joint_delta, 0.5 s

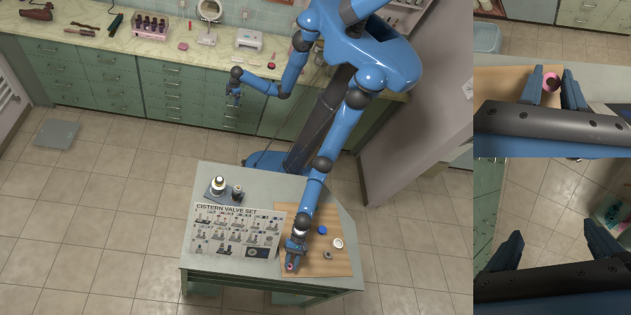R joints 34 -6 118 0 -113 -34, 336 -389 897, 0 0 -100, 0 100 0, 94. L joints 37 28 61 -15 -43 -160, 607 654 902, 47 57 -67, 77 -64 -1, 30. Torso joints 732. Base. Camera 1170 714 2287, -38 -41 -83, -86 49 15

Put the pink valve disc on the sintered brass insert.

R500499500500501500500 L491307840500350494471 B500500500
